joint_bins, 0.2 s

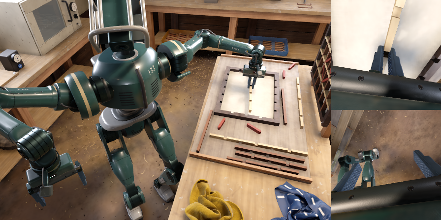R joints -8 118 17 110 -61 87 -155, 370 -388 1071, 0 0 -100, 0 -100 0, 110. L joints 102 125 -105 94 -96 86 -76, 147 655 868, 2 -2 -100, -73 -68 0, 11. Torso joints 364. Base. Camera 871 -310 1715, -65 37 -67, 53 85 -5

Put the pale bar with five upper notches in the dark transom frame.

128 128 128 128 128 128 128 255 128 128 125 127 128 125 127 1 128 128 128 128
